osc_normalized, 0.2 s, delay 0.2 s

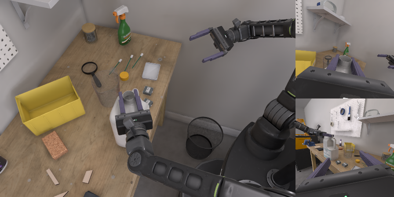R 477 -296 203, 60 80 -7, 78 -56 28, 110. L 596 101 256, 64 -76 -11, -76 -65 1, 42. Camera 315 474 898, 27 -50 -82, -88 -48 0

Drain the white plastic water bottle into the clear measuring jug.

[0.000, 0.000, 0.000, 0.000, 0.000, 0.000, -1.00, 0.017, -0.013, 0.123, -0.031, 0.034, 0.007, 0.42]
